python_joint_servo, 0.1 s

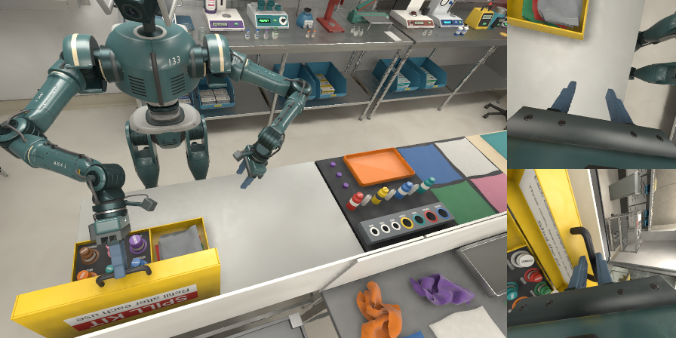R joints 83 26 -76 79 38 -65 -33, 705 -122 337, 82 2 -58, 58 2 82, 17. L joints 63 65 -67 111 94 -80 -49, 412 242 199, -2 -34 -94, -100 2 1, 56. Torso joints 488. Base. Camera 944 36 961, -58 26 -77, 27 96 13
right.servo_j([1.445, 0.452, -1.331, 1.377, 0.661, -1.127, -0.580])
right.gripper.move(0.017)
left.servo_j([1.102, 1.139, -1.164, 1.939, 1.648, -1.396, -0.852])
left.gripper.move(0.056)
torso.move(0.488)
base.move(0.000, 0.000, 0.000)

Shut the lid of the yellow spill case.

right.servo_j([1.442, 0.462, -1.332, 1.396, 0.672, -1.144, -0.581])
right.gripper.move(0.016)
left.servo_j([1.103, 1.137, -1.164, 1.937, 1.648, -1.398, -0.851])
